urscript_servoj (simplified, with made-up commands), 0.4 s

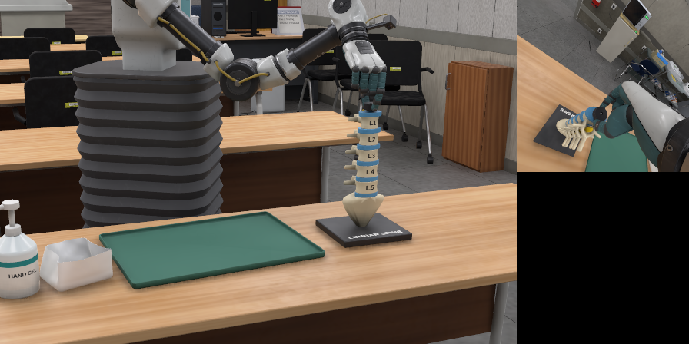R joints 43 -2 81 -34 -101 49, 576 -306 308, 1 1 -100, 47 -88 0, 14, tips 15 27 124, 15 66 125, 7 44 63, -10 42 56, -22 42 51. Torso joints 387. Base. Camera 599 -1902 575, -16 95 -26, 99 17 1
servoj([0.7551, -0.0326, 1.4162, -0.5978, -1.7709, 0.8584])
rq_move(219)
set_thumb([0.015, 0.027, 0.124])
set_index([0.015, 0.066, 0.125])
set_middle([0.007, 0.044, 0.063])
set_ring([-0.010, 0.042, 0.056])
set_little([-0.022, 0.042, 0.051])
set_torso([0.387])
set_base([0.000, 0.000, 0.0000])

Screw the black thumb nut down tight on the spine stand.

servoj([0.9362, -0.0621, 1.0337, -0.7464, -1.9753, 1.4679])
rq_move(255)
set_thumb([0.017, 0.038, 0.122])
set_index([0.017, 0.056, 0.122])
set_middle([0.007, 0.045, 0.063])
set_ring([-0.011, 0.042, 0.056])
set_base([0.000, 0.000, 0.0003])
